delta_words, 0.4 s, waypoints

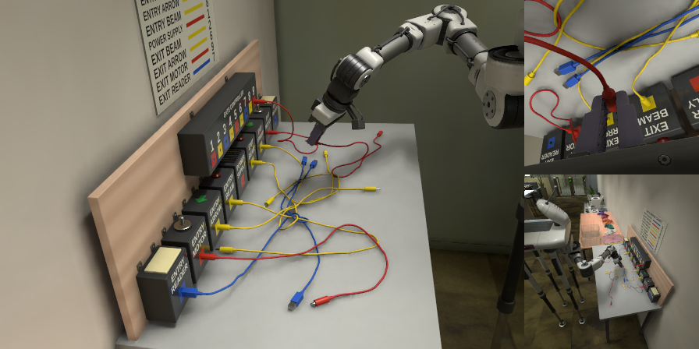R 98 513 1155, -41 86 31, -60 0 -80, 12. Base. Camera 643, -4 47 88, 100 8 0

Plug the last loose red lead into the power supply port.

R left 85 down 29 near 63 ccw 19 close 12 B500500500
